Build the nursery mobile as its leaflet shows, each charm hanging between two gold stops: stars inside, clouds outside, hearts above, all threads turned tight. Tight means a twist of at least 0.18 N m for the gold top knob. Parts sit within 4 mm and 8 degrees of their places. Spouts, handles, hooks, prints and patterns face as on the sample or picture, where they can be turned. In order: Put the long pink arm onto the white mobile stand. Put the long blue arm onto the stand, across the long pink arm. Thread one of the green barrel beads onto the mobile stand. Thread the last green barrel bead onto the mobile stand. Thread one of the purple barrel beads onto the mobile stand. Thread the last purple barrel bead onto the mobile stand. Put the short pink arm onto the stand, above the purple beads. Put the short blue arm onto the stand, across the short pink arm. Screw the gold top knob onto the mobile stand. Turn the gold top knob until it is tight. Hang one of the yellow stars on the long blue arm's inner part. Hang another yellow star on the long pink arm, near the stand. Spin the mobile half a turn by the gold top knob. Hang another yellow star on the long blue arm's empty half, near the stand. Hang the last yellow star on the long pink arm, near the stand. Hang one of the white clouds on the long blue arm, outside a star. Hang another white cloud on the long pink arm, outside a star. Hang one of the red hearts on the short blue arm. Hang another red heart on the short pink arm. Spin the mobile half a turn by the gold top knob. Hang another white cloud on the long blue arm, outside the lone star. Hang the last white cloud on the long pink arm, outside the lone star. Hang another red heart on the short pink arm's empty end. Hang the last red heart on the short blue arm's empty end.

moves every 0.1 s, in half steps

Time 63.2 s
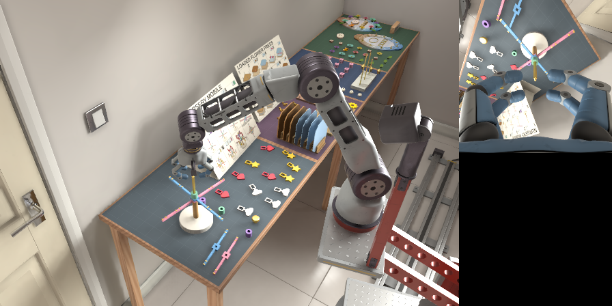C541 R474748505496597525401500485035t518474631i518525631m482525631r482475631e563647493

R501500514 B499498505
R499500516500504500500 B499498506
R502500518 B499498507
R500500520500504500500 B500498509
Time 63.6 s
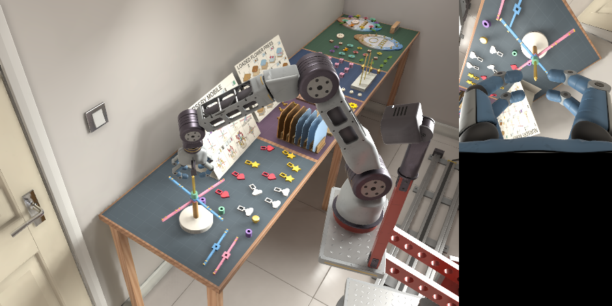C541 R475748505496597524401500486035t518474631i518525631m482525631r482475631e563647492

R502500522 B500497510
R500502528500504500500 B499497511
R502500528500506500500 B498496512
R501500532500506500500 B499496514
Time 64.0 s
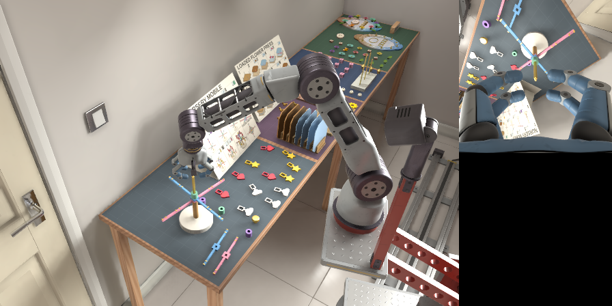C541 R475748505496597524401500486035t518474631i518525631m482525631r482475631e563647492

R501500536500506500500 B499496515
R501500538500506500500 B498496516
R501500538502506500500 B498495516
R502500542502508500500 B498494517
